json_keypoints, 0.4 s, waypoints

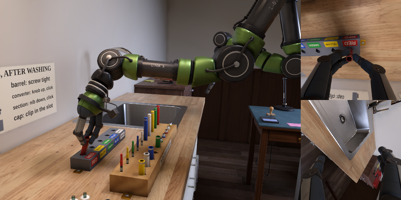R 392 -338 201, 67 -27 -70, 64 -26 72, 126, tips 0 -75 146, 12 74 147, -12 74 147. L 649 373 90, 24 -10 -97, 16 99 -6, 5, tips 0 11 145, 12 -11 147, -12 -10 147. Base. Camera 260 1032 365, 27 -94 -20, -96 -28 2
{"right": {"points": [312.4, -305.8, 284.8, 345.3, -318.7, 148.8, 439.4, -357.4, 253.6], "thumb": [0.0, -74.9, 145.6], "index": [11.5, 73.7, 146.7], "middle": [-11.5, 73.7, 146.7]}, "left": {"points": [620.6, 384.5, 206.2, 650.8, 384.9, 89.4, 646.9, 360.7, 90.9], "thumb": [0.0, 11.2, 145.3], "index": [11.5, -10.7, 146.8], "middle": [-11.5, -10.3, 146.7]}, "base": [0.0, 0.0, 0.000]}

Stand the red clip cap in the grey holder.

{"right": {"index": [11.5, 73.6, 146.8], "middle": [-11.5, 73.6, 146.8]}, "left": {"points": [665.2, 378.9, 205.3, 665.5, 381.0, 84.9, 662.8, 361.2, 86.2], "thumb": [0.0, 4.5, 142.7], "index": [11.5, -4.0, 144.1], "middle": [-11.5, -4.5, 144.6]}, "base": [0.1, 0.0, 0.000]}
